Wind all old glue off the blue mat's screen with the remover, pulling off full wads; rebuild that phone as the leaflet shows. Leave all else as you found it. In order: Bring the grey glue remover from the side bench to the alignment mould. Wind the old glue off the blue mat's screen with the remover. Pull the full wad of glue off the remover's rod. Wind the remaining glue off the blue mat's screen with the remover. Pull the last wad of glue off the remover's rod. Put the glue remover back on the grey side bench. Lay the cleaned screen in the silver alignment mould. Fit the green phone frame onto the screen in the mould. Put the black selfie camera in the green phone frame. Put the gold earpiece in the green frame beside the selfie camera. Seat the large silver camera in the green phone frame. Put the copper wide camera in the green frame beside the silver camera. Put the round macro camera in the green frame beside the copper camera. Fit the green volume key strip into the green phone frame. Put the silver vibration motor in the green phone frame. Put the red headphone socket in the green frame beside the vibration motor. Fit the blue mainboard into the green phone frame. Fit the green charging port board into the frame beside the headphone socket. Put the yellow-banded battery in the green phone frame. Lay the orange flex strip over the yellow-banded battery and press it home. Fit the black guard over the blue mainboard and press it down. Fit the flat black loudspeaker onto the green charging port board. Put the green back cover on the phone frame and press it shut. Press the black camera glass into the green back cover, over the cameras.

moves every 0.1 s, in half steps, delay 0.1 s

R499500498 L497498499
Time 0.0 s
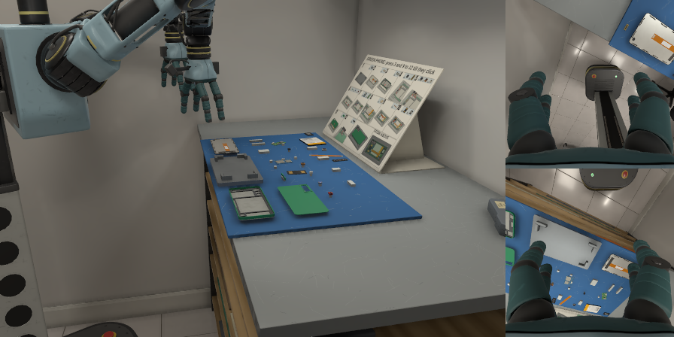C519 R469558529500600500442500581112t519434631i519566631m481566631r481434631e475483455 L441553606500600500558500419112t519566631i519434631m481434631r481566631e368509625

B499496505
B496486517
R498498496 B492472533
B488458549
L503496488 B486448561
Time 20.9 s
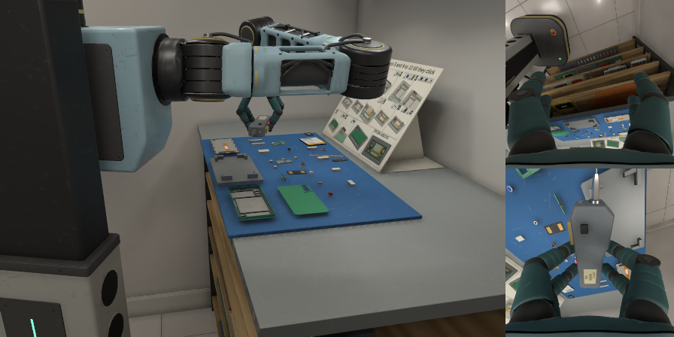C519 R507564519503599517401500517032t519478631i519526631m481524631r481478631e551523450 L381562550525597496516500599112t519566631i519434631m481434631r481566631e313524500

R501500497
R503500496
hold
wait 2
R499496498 L499498498
R499486498e499488503 L499488498e501488502
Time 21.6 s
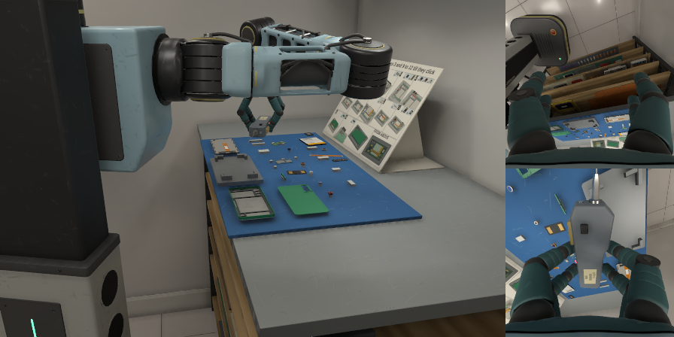C519 R508564519503599517401500517032t519478631i519526631m481524631r481478631e551523449 L381562550525597496516500599112t519566631i519434631m481434631r481566631e313524500

R499470498e499472503 L499472498e501472502
R499454498e499456503 L499454498e501456502
R499448498t500520492m500467484e499450503 L499448498e501450502
R499452498e501454502 L499452498e501454502
Re501468502 L499470498e504468503
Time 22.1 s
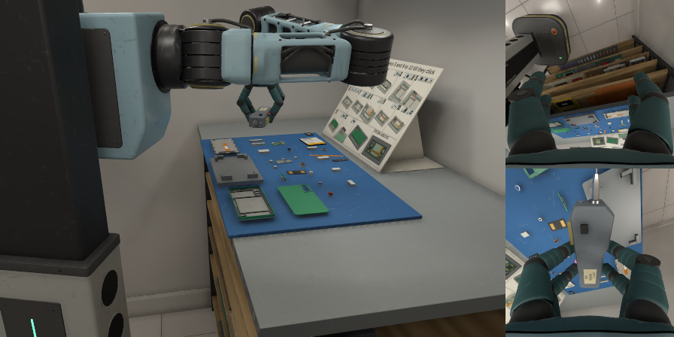C519 R508557519503599517401500517032t519478630i519526631m481524631r481478631e551517450 L381555550525597496516500599112t519566631i519434631m481434631r481566631e313518501

hold
hold
hold
hold
R498498496500508500500
R496500497500516500500
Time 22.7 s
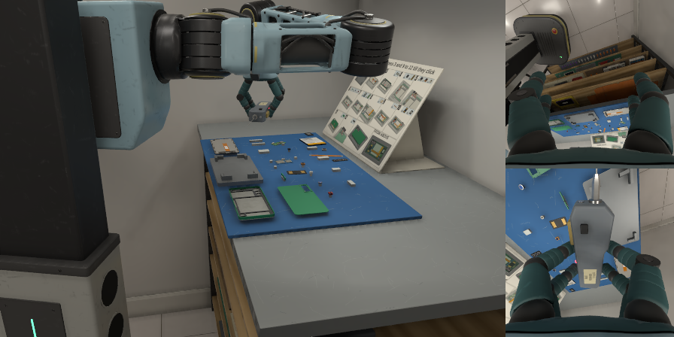C519 R508555519503599517401500517032t519478630i519526631m481524631r481478631e551513450 L381552550525597496517500599112t519566631i519434631m481434631r481566631e313514501

R492504497500528500500
R488506499500538500500
R487508500500544500500
R487508500500548500500
R487508500500548500500
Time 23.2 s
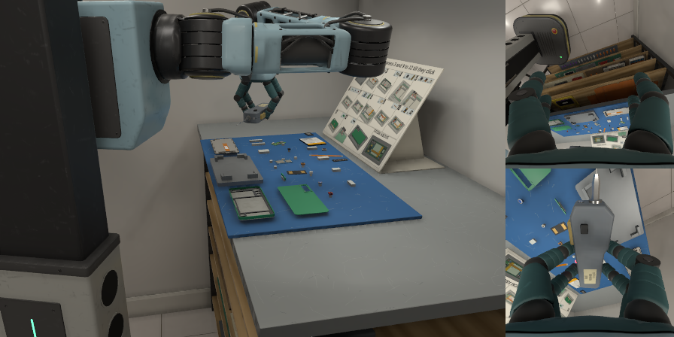C519 R506556519506599516407500536032t519478630i519526631m481524631r481478631e551514452 L381552550525597496516500599112t519566631i519434631m481434631r481566631e313514500

R486508498500550500500
R487508500500550500500
R487510500500550500500
R485510501500550500500
R487508500500550500500
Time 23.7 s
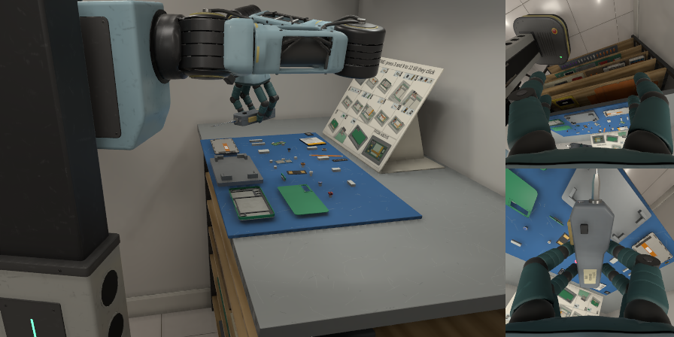C519 R504558520511599513425500566032t519478630i519526631m481524631r481478631e550515458 L381552550525597496516500599112t519566631i519434631m481434631r481566631e313514500

R487508500501550502500
R487508500500550500500
R487508500500548500500
R487508500500548500500
R487510500500550500500
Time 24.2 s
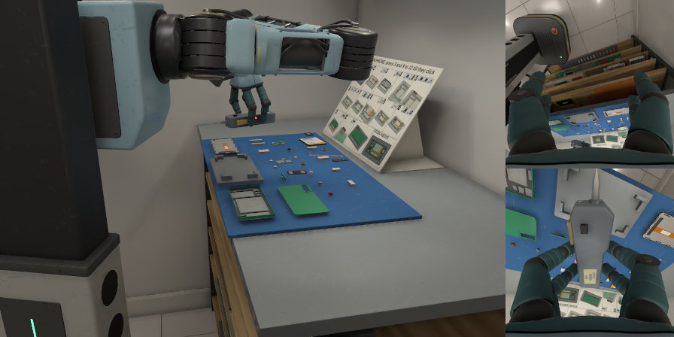C519 R501560520515599508452500588032t519478630i519526631m481524631r481478631e548517463 L381552550525597496516500599112t519566631i519434631m481434631r481566631e313514500

R487510500500550500500
R486510498500550500500
R486508498502550499500
R487508500503550501500e488504521
R487508500501550502500e488502521
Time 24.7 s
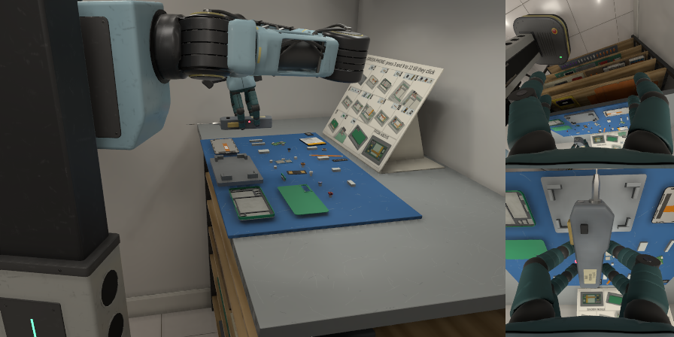C519 R498563520517599502486500599032t519478630i519526631m481524631r481478631e545519468 L381552550525597496516500599112t519566631i519434631m481434631r481566631e313514500

R488508499501550502500e489504519
R488508499500550500500e491504518
R488508499500550500500
R487510500500548500500
R487510500500548500500
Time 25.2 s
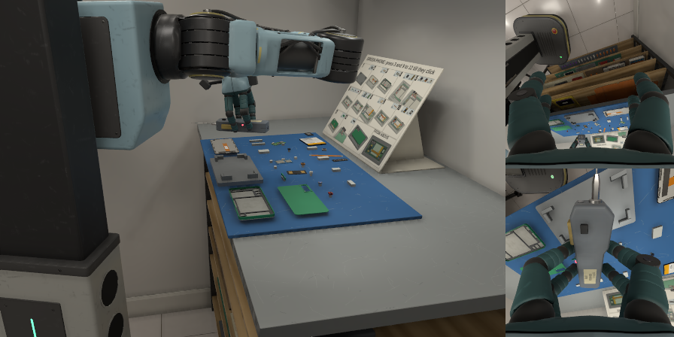C519 R496565520516599496522500598032t519478630i519526631m481524631r481478631e544520472 L381552550525597496516500599112t519566631i519434631m481434631r481566631e313514500

R487510500500550500500
R488508499500550500500
R488508499501550502500
R489508501501550502500
R489510501500550500500
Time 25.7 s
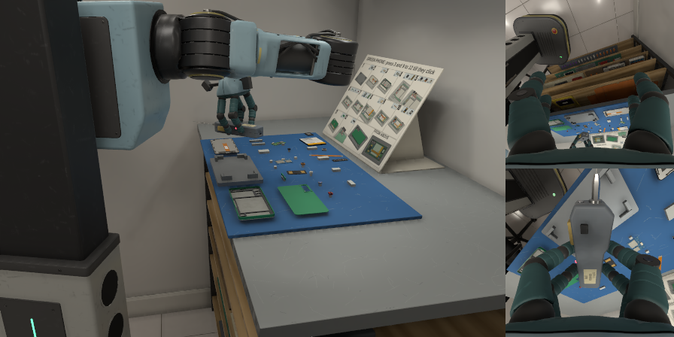C519 R493567521514599491554501584032t519478630i519526631m481524631r481478631e542522474 L381552550525597496516500599112t519566631i519434631m481434631r481566631e313514500

R489510501500550500500
R487512500500550500500
R487514500502550499500
R488516499502550499500
R488518499500550500500
